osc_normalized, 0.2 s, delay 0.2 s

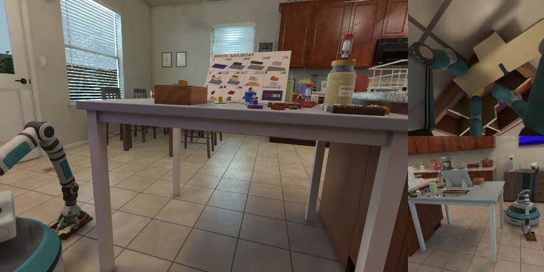R 398 300 46, -7 -1 -100, -31 95 1, 45, tips 0 -31 132, 110 -36 131, 18 25 133, -18 24 132, -110 -36 131. Base. Camera 200 -1086 888, 67 71 -21, 73 -68 3

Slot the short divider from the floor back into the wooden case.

[0.000, 0.001, 0.024, 0.000, 0.000, 0.000, 0.43, 0.000, 0.000, 0.000, 0.000, 0.000, 0.000, 0.000, 0.000, 0.000, 0.000, 0.000, 0.000, 0.000, 0.000, 0.000, 0.000, 0.000, 0.000]
